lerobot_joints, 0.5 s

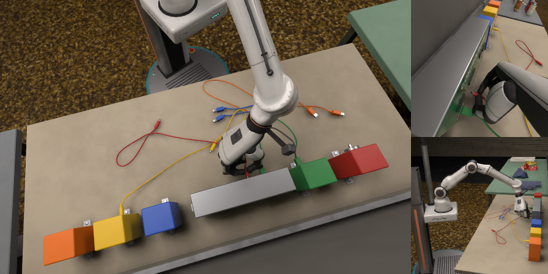R joints 11 47 73 -50 61 117, 792 -233 848, 45 7 -89, -39 -88 -27, 0, tips 25 52 155, 26 77 157, 9 65 88, -15 61 78, -32 60 71. Torso joints 479. Base. Camera 815 -380 1510, -29 16 -94, 60 80 -4
{"j1.pos": 10.8, "j2.pos": 47.2, "j3.pos": 72.7, "j4.pos": -50.2, "j5.pos": 60.5, "j6.pos": 116.9, "grip.pos": 0, "thumb_x.pos": 25.0, "thumb_y.pos": 51.5, "thumb_z.pos": 155.1, "index_x.pos": 26.1, "index_y.pos": 77.1, "index_z.pos": 156.9, "middle_x.pos": 9.1, "middle_y.pos": 64.7, "middle_z.pos": 87.7, "ring_x.pos": -14.5, "ring_y.pos": 61.4, "ring_z.pos": 78.0, "little_x.pos": -31.7, "little_y.pos": 59.6, "little_z.pos": 71.1, "t1.pos": 479.0, "forward.pos": 0.0, "left.pos": 0.0, "turn_left.pos": 0.0}

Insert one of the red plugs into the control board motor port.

{"j1.pos": 11.4, "j2.pos": 46.5, "j3.pos": 75.0, "j4.pos": -50.1, "j5.pos": 55.5, "j6.pos": 116.5, "grip.pos": 0, "thumb_x.pos": 27.4, "thumb_y.pos": 64.8, "thumb_z.pos": 148.1, "index_x.pos": 28.1, "index_y.pos": 66.0, "index_z.pos": 150.8, "middle_x.pos": 9.1, "middle_y.pos": 63.7, "middle_z.pos": 88.7, "ring_x.pos": -14.5, "ring_y.pos": 61.4, "ring_z.pos": 79.0, "little_x.pos": -30.9, "little_y.pos": 59.5, "little_z.pos": 71.5, "t1.pos": 479.0, "forward.pos": 0.0, "left.pos": 0.2, "turn_left.pos": 0.0}
